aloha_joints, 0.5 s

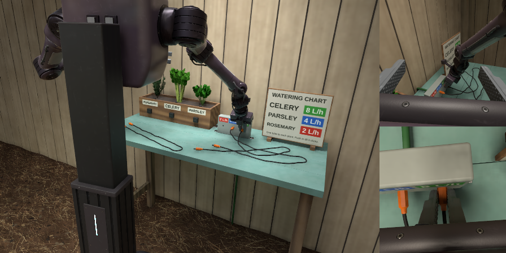R joints 76 -11 125 57 29 -13 48, 646 -370 878, 47 -9 -88, -18 -98 0, 13. L joints 26 49 -32 117 -32 13 -135, 503 9 1253, 33 -94 -7, -93 -31 -19, 110. Torso joints 894. Base. Camera -759 -484 1394, 90 27 -35, 30 -95 3
[0.454, 0.848, -0.561, 2.034, -0.559, 0.226, -2.360, 1.00, 1.323, -0.194, 2.179, 1.002, 0.514, -0.225, 0.844, 0.12, 0.894, 0.000, 0.000, 0.000]

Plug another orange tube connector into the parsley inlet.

[0.456, 0.847, -0.563, 2.029, -0.561, 0.228, -2.360, 0.56, 1.323, -0.194, 2.180, 1.004, 0.515, -0.223, 0.844, 0.26, 0.894, 0.000, 0.000, 0.000]
